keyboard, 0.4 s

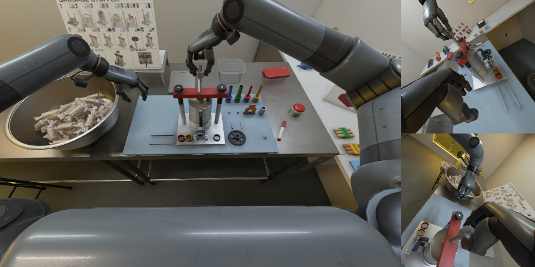R -1 319 453, 2 100 0, -96 2 26, 21, tips 15 27 123, 25 66 125, 6 63 123, -13 40 63. L -262 419 428, 0 100 0, -95 0 -32, 42, tips 17 -17 123, 26 -77 124, 6 -76 124, -13 -41 66. Base. Head 0 58. Camera 653, 0 85 52, 100 0 0

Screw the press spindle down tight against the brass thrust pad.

R> d1 f1 i1 e46 x15 middle 0 -1 1 ring 0 0 -3 L> x1
